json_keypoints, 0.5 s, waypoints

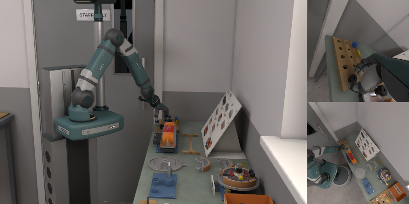R 90 494 37, 0 0 -100, 10 100 0, 35, tips 15 22 124, 24 72 125, 6 72 125. Base. Camera 1561 -792 627, -75 62 -23, 64 77 1
{"arm": {"points": [90.6, 494.8, 157.0, 87.6, 467.0, 37.1, 92.9, 521.8, 36.9], "thumb": [15.2, 21.9, 124.4], "index": [23.8, 71.7, 125.2], "middle": [6.3, 72.1, 125.1]}, "base": [0.0, 0.0, 0.000]}

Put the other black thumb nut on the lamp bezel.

{"arm": {"points": [90.6, 495.4, 144.6, 87.9, 470.4, 24.7, 92.7, 519.9, 24.6], "thumb": [15.2, 26.9, 124.4], "index": [23.8, 67.6, 125.2], "middle": [6.3, 67.1, 125.1]}}
